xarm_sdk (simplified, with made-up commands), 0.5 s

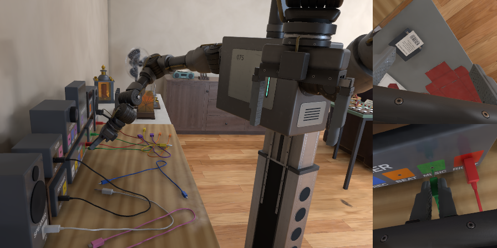R 529 -520 52, 64 -25 -73, -36 -93 0, 11. L 413 397 414, 0 0 -100, -34 94 0, 110. Base. Camera 768 669 534, -49 -82 -29, -86 50 6
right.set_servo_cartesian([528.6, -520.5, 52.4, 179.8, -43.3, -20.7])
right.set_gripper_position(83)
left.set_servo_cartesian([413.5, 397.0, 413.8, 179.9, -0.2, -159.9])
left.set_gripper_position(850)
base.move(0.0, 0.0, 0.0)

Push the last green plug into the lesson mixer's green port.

right.set_servo_cartesian([554.6, -530.8, 51.8, 179.7, -43.3, -20.7])
right.set_gripper_position(0)
left.set_servo_cartesian([413.7, 397.1, 413.6, 180.0, -0.3, -159.9])
